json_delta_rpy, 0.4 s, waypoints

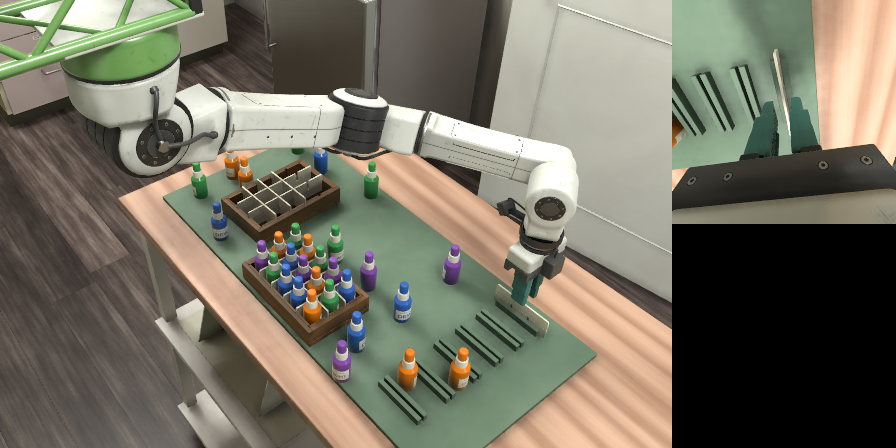R 836 -309 80, 0 0 -100, 100 0 0, 18. Base. Camera 62 -747 992, 46 58 -67, 78 -62 0

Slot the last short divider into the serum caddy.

{"arm": {"position": {"x": 0.5, "y": -0.2, "z": -31.7}, "rotation": {"roll": -0.1, "pitch": -0.1, "yaw": -0.1}}, "base": {"forward": 0.0, "left": 0.1, "turn_left": 0.0}}
